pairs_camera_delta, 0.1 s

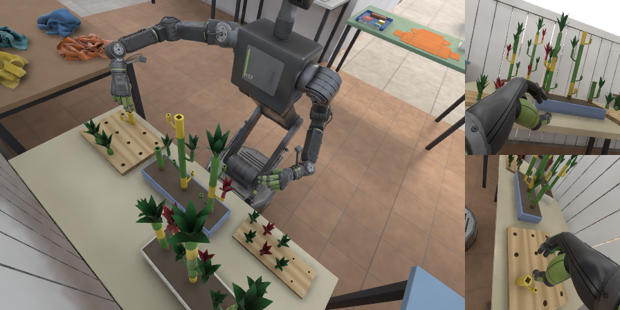R -462 -225 1019, -13 61 78, 25 78 -57, 37, tips 15 21 125, 24 73 126, 6 73 125, -10 40 66, -21 39 60. L 121 96 959, -97 10 20, 17 -27 95, 28, tips 14 -25 125, 24 -68 125, 6 -69 125, -10 -41 66, -21 -40 59. Base. Camera 872, 13 -60 -79

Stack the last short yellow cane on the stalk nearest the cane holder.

R: position x=-23 y=-1 z=+33 rotation rx=+0.3 ry=-0.6 rz=-0.1 grip=+1 thumb thumb_x=+0 thumb_y=+0 thumb_z=+0 index index_x=+0 index_y=+0 index_z=+0 ring ring_x=+0 ring_y=+0 ring_z=-1 little little_x=+0 little_y=+0 little_z=+0 | L: position x=+0 y=+0 z=+0 rotation rx=+0.1 ry=+0.0 rz=+0.0 grip=+1 thumb thumb_x=+0 thumb_y=+0 thumb_z=+0 index index_x=+0 index_y=+0 index_z=+0 middle middle_x=+0 middle_y=-1 middle_z=+0 ring ring_x=+0 ring_y=+0 ring_z=+0 little little_x=+0 little_y=+0 little_z=+0 | base forward=+0 left=+0 turn_left=+0.0
